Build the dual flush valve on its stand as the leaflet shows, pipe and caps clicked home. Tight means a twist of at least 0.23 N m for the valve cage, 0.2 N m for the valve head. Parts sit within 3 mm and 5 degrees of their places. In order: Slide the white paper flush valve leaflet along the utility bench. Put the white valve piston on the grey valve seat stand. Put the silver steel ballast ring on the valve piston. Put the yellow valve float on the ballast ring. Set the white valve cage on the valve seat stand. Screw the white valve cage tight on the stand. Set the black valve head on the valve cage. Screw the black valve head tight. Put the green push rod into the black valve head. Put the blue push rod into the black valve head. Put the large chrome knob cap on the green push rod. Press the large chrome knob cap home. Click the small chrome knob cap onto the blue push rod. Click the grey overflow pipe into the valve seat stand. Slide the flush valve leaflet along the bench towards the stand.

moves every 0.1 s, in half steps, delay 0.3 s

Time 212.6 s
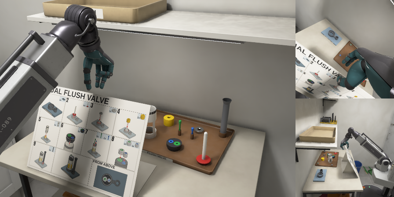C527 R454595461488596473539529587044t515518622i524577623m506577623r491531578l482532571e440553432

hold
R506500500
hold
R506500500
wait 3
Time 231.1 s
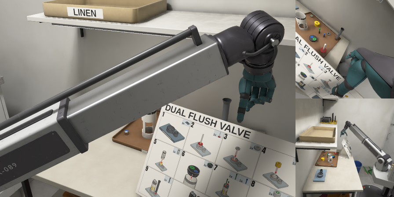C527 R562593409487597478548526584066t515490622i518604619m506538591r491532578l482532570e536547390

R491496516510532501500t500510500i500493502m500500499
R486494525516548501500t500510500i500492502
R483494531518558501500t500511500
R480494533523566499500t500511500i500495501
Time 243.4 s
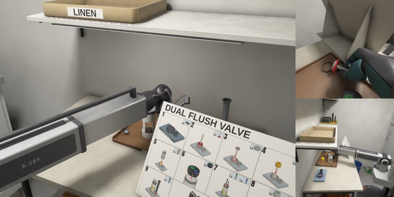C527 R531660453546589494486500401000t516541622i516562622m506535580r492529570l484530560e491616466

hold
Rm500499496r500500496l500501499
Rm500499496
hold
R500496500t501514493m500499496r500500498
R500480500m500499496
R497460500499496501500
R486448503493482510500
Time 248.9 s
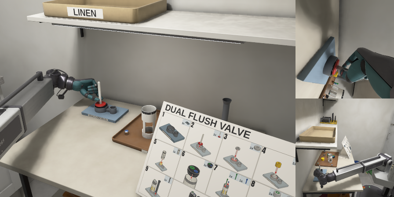C527 R439651545571543444564496577000t515540621i516562622m507533570r492528564l483531556e387625525

hold
hold
R503500500500496500500t501507497i501493498r500500499
R501500499500494500500t499500500i500501500r500500501
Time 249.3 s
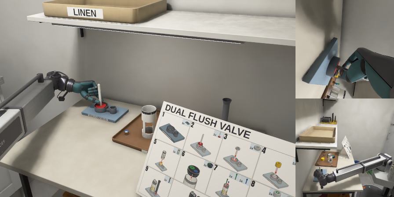C527 R439653545571544444564496577000t516540622i516561622m507532570r492528564l483531556e387626525

R501500499500494500500t500499500r499500500
Rr500500499
Rt500499500i500501500r500500499
R503494500
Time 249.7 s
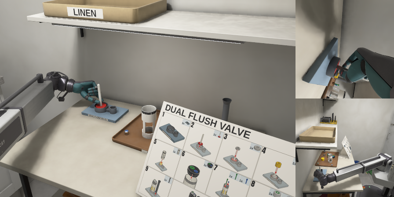C527 R439653545572543446562496579000t516539622i516563622m507532570r492528565l483531557e387626523

R503474500t500495500i499505501m500500501r500500501l500500501
R503450500t500492500m500500503r500500504l500500502
R503422500i500503500m499502511r499502509l499500509
R503402500501500501500i500499500m500501507l500500506
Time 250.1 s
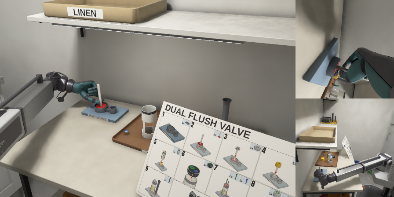C527 R439652545573543447561496579000t516538622i516564622m507532570r492528565l483531557e387624523

R503402500504500504500m499503511r499502508l500501509
R504418498508500510500i500498500m500502507r500501503l500500505
R504448498512500519500m500502507r500501503l499501506
R506478497517500526500l500501502
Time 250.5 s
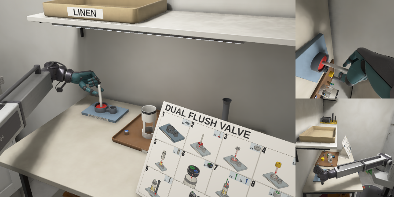C527 R439635545572545447561496579005t515530622i515567623m507534578r491530574l483531564e387608523

R506494497521500530500m500501502l500501502
R506494497523498529500l500501502
R507494495523498529500
R507496495521500530500
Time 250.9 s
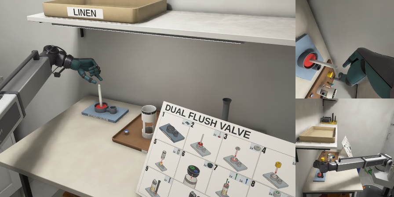C527 R439627545564560452561497579006t515530622i515566623m507536586r491531578l482532569e392595520

R508496497523500531500
R508496497523498531500
R507496495521498530500
R507498495521500530500
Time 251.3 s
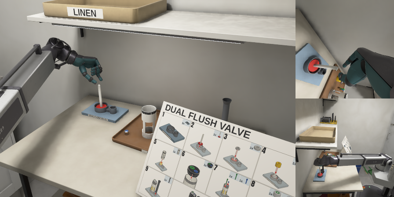C527 R439626545549579464562498579006t515530622i515566623m507536586r491531578l482532570e399587513

R507496495521500530500
R510496495521498530500
R508498497521498527500
R507498495518500525500
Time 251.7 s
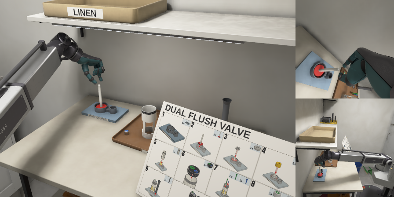C527 R440626545530593478562499579006t515530622i515566623m507536586r491531578l482532570e408582506

R506498497512500519500
R504498498509500514500
R503500500
hold
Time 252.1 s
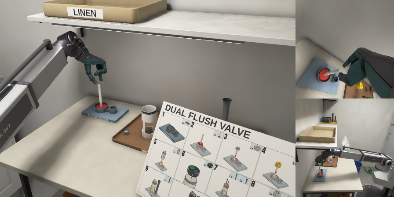C527 R440626544512599491561500579006t515530622i515566623m507536586r491531578l482532570e416580500

hold
hold
hold
hold
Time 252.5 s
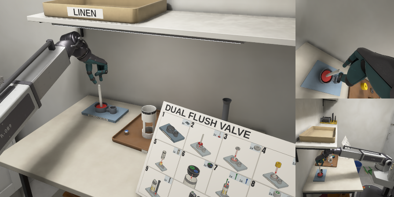C527 R440626545508599494561500579006t515530622i515566623m507536586r491531578l482532570e417580499

hold
R507508501
R510516504
R509524502
R506524500
R503524500
R503520500
R503512500
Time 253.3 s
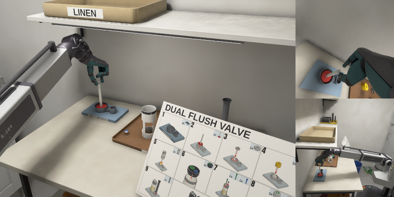C527 R441630545508599494561500579006t515530622i515566623m507536586r491531578l482532570e418584500

hold
hold
Rt499503500i500496499
Rt500505500i501495499
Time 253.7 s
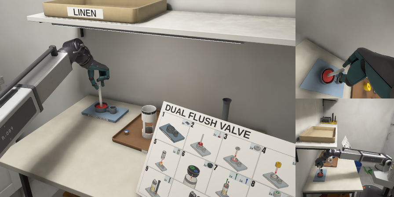C527 R442633545508599494561500579006t515530622i515566623m507536586r491531578l482532570e418587500

Ri501497500
Rt500499500i500502501
Rt500499500
Ri500499500
Ri500496499
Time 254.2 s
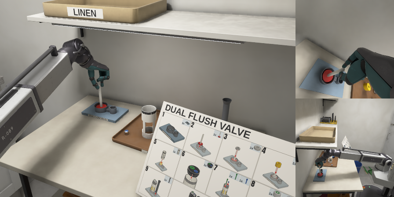C527 R441633545508599494561500579002t515533622i516563622m507536586r491531578l482532570e418587500

R501500499i500495499
hold
Ri500503501
Ri500502501
Ri500498500
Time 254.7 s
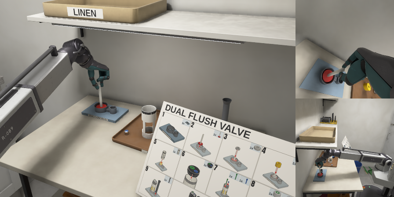C527 R441633545508599494561500579002t515532622i516561622m507536586r491531578l482532570e418587500

hold
Ri500496499
Ri501495499
Rt500503500i500498500
Rt501507498i501495499m500499498r500499498l501500499
Rt501510497i501492498m500498496r500499496l502499496
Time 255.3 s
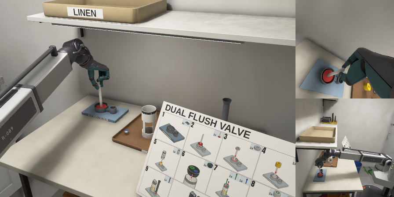C527 R441633545508599494561500579000t515532622i516558621m507536586r491531578l482532570e418587500

Rm500498496
Rt501510497i502491497m500498496r500499496l502499496
Rm500498496r500499496l501499496
Rm500499496r500499496l501499496
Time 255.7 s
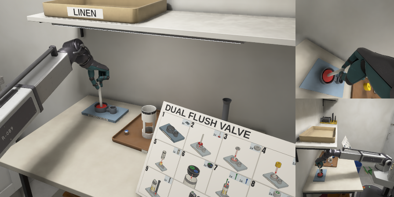C527 R441633545508599494561500579000t515534622i517556621m507534583r492531575l483531566e418587500

Rt501510497i501491497m500499496r500499496l501499496
Rm500499496r500499496l501500496
Rm500499496r500499496
Rm500499496r500499496
Rm500499496r500499496l500500498
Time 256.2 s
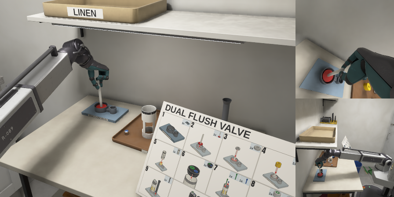C527 R441633545508599494561500579000t515534622i517556621m507533577r492529570l484530561e418587500

hold
Rm500500497r500500496l500501499
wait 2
R497498497
R493496496t501508498i501493498m500501499
Rt500502499i500498499m500500499r500500499
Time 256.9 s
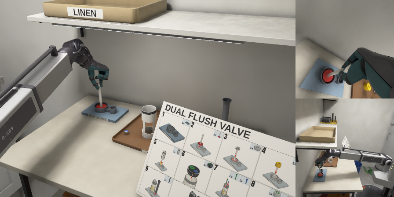C527 R441633545508599494561500579000t515534622i517556621m507532571r492528565l483531557e418587500

Rt500499500i500499500m500500501r500500501
R501498499i501500500r500500501
Rt500499500i500501500m500500501r500500499
Rt500499500r500500499
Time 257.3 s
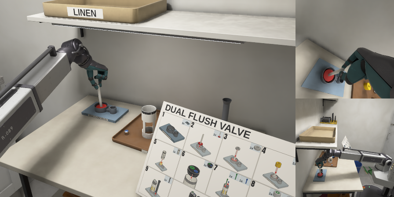C527 R440633545508599494561500579000t515534622i517557621m507532570r492528565l483531557e417586499

Rt500497500i499502500
Rt500496500i499504501
hold
Ri499503501m500501506r500500503l499500504
Ri499503501m500502511l499500508
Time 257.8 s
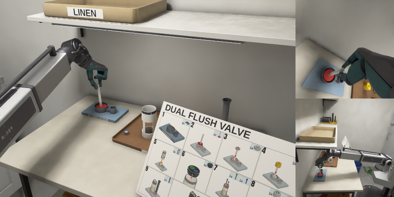C527 R440633545508599494561500579000t515531622i516559622m507532571r492528565l483531557e417586499

Rm500502509r499502508l500499508
Ri500502500m500503509r499502507l500501507
Rr499501505
Ri500501500m500502504r500501503l500502504
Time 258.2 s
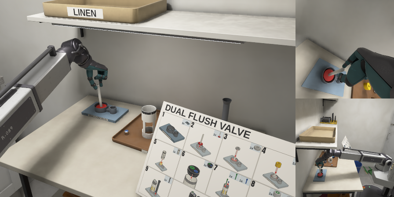C527 R440633545508599494561500579005t515529622i515564622m507533580r492529570l482531563e417586499

R501496499r500501503
R501480499
R501466496m499500501l500500502
R497470489
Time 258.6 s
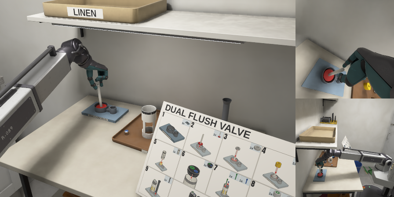C527 R440633545508599494561500579007t515529622i515565623m507536586r492530576l482532568e417586499

R494486483m500500501
R494504486
R498514493t500501500
R501520499
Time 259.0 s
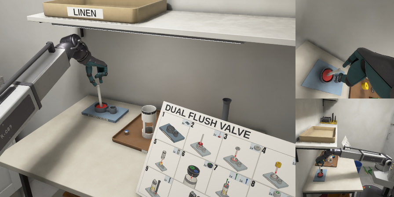C527 R439628543508599494561500579007t515529622i515565623m506536587r491531578l482532570e416582497

R503522500
R503520500
R503518500
R501510499
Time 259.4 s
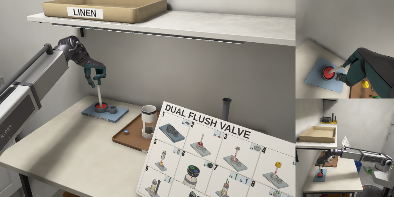C527 R439630542508599494561500579006t515530622i515566623m507536587r491531578l482532570e415585497

hold
hold
R503500500
hold
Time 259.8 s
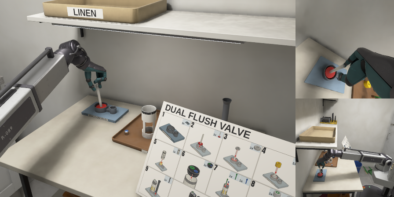C527 R439634542508599494561500579006t515530622i515566623m507536587r491531578l482532570e415587496

hold
R501484499
R503470500
R503464500
R504468504
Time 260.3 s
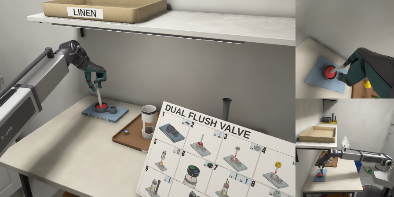C527 R439633542508599494561500579006t515530622i515566623m507536587r491531578l482532570e415586496

R509478511
R512490516
R509498511
hold
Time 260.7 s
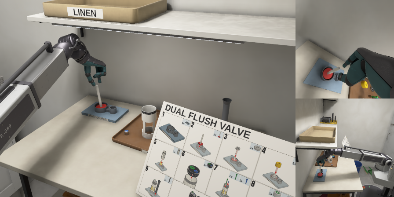C527 R439626543508599494561500579006t515530622i515566623m507536587r491531578l482532570e416581498

hold
hold
hold
R503498500
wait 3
R494504489
R485508481
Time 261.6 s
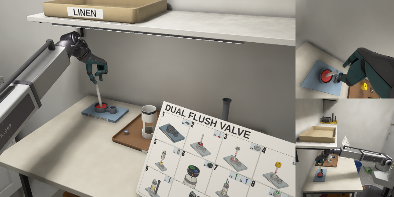C527 R440626545508599494561500579006t515530622i515566623m507536587r491531578l482532570e417580499

R486514482
R494518492
R500522497
R503522500
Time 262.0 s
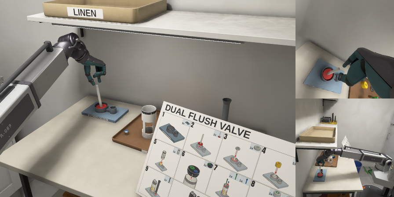C527 R438627542508599494561500579006t515530622i515566623m507536587r491531578l482532570e415582497

R503522500
R503520500
hold
hold
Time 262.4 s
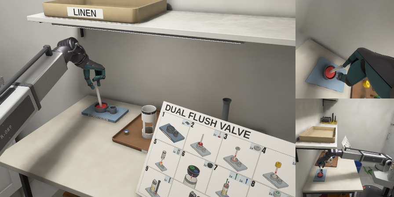C527 R438632542508599494561500579006t515530622i515566623m507536587r491531578l482532570e415586496

R501500499
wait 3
R503484500
R503470500
R504464501
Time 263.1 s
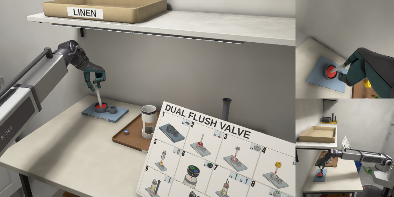C527 R438634542508599494561500579006t515530622i515566623m507536587r491531578l482532570e415587496

R506466505
R513478512
R518490516
R513498512
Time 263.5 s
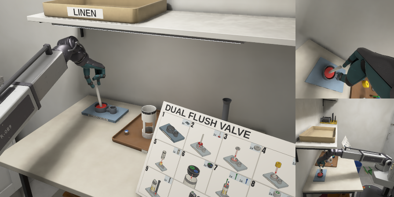C527 R438628542508599494561500579006t515530622i515566623m507536587r491531578l482532570e415582497

hold
hold
hold
hold
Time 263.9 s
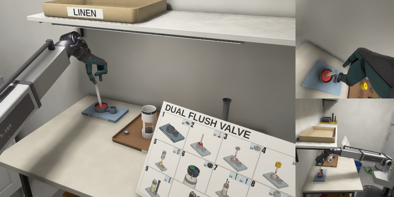C527 R440626545508599494561500579006t515530622i515566623m507536587r491531578l482532570e417580499

R503500500
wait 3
R491502489
R482506481
R485514484
R495520493
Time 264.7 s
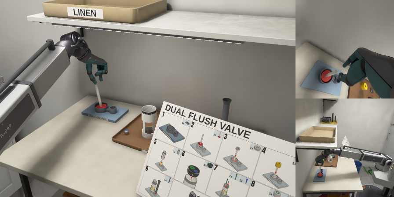C527 R440626544508599494561500579006t515530622i515566623m507536587r491531578l482532570e416581499

R501522499
R501522499
R501522499
R503518500
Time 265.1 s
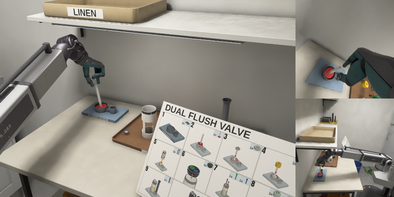C527 R437630542508599494561500579006t515530622i515566623m507536587r491531578l482532570e414584496

R503510500
hold
hold
hold
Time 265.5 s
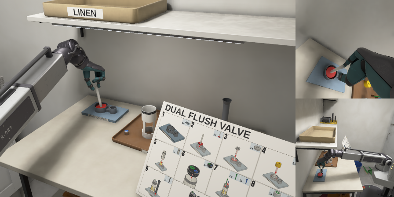C527 R437633542508599494561500579006t515530622i515566623m507536587r491531578l482532570e414587496

R499500507
R498498514t500502500
Rt500505500
Rt500505500
R503498500t500505500
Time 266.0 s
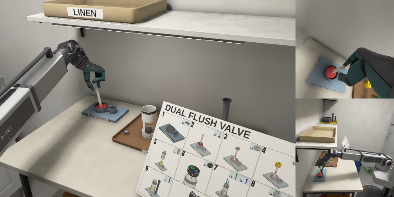C527 R437633543508599494561500579006t515530622i515566623m507536587r491531578l482532570e414587498

Rt500504500
Rt500504500
Rt500504500
Rt500504500
